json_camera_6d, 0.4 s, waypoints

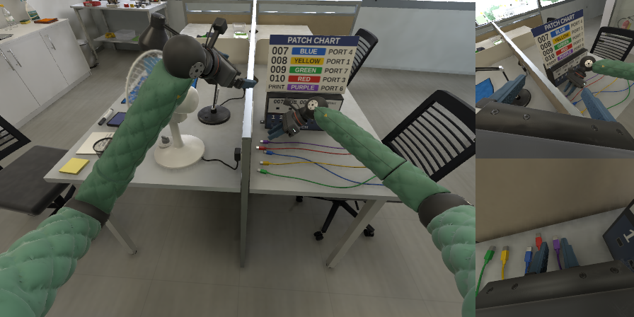R 144 -103 944, -76 43 49, 8 -69 72, 26. L 0 -252 627, 53 -21 82, 65 72 -24, 110. Base. Camera 626, 0 -72 -69
{"right": {"position": [0.144, -0.103, 0.944], "rotation": [-0.650, -0.587, -0.482, 0.083, -0.686, 0.723], "gripper": 0.026}, "left": {"position": [0.000, -0.252, 0.627], "rotation": [0.541, -0.662, -0.519, 0.652, 0.720, -0.238], "gripper": 0.110}, "base": [0.000, 0.000, 0.000]}

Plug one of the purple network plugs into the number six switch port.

{"right": {"position": [0.132, -0.082, 0.968], "rotation": [-0.651, -0.588, -0.481, 0.085, -0.686, 0.723], "gripper": 0.026}, "left": {"position": [0.000, -0.252, 0.628], "rotation": [0.540, -0.662, -0.520, 0.653, 0.719, -0.238], "gripper": 0.110}, "base": [0.000, 0.000, 0.000]}
